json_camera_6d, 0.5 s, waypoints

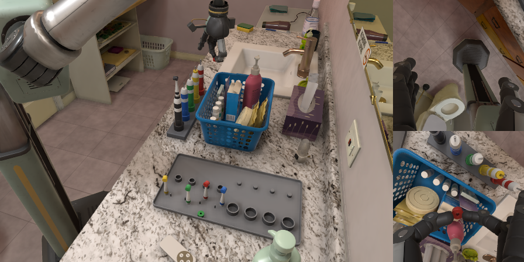R 64 -246 942, -1 76 65, -32 -62 71, 11, tips 0 -16 128, 23 94 137, 0 13 131, -23 87 141. L -347 -448 1040, 0 77 64, 42 58 -70, 126, tips 0 76 145, 23 -74 147, 0 -74 147, -23 -74 147. Base. Camera 670, 0 -77 -64
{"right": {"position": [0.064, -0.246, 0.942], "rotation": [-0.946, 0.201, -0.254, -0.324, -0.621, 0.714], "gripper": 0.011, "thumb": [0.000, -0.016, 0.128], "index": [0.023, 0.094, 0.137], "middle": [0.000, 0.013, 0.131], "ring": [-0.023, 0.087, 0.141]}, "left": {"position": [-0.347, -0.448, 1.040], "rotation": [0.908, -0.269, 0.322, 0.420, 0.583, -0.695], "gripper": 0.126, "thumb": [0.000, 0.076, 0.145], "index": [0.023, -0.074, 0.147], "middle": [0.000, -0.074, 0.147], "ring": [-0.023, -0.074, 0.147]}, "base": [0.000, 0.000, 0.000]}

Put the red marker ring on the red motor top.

{"right": {"position": [0.021, -0.332, 1.038], "rotation": [-0.976, 0.136, -0.168, -0.216, -0.643, 0.735], "gripper": 0.000, "thumb": [0.000, -0.015, 0.128], "index": [0.023, 0.094, 0.136], "middle": [0.000, 0.009, 0.129], "ring": [-0.023, 0.087, 0.141]}, "left": {"position": [-0.348, -0.448, 1.041], "rotation": [0.908, -0.270, 0.322, 0.420, 0.583, -0.696], "gripper": 0.126, "thumb": [0.000, 0.076, 0.145], "index": [0.023, -0.074, 0.147], "middle": [0.000, -0.074, 0.147], "ring": [-0.023, -0.074, 0.147]}, "base": [0.000, 0.000, 0.000]}
